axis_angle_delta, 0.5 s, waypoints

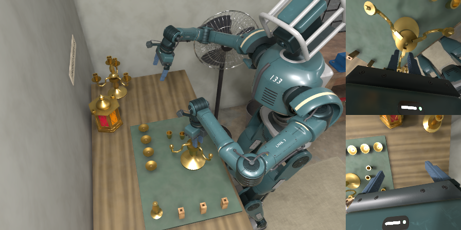R 496 -338 282, 33 -8 -94, 9 -99 11, 110. L 411 59 170, -2 3 -100, -86 -50 0, 24. Base. Camera 652 745 1081, -14 -69 -72, -97 23 -3

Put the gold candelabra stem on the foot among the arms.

right position: 0.0 0.0 0.0; rotation: 0.44 0.50 0.74 0.2
left position: 11.3 10.8 -0.2; rotation: -0.06 -0.25 0.97 34.4; gripper: 5.4
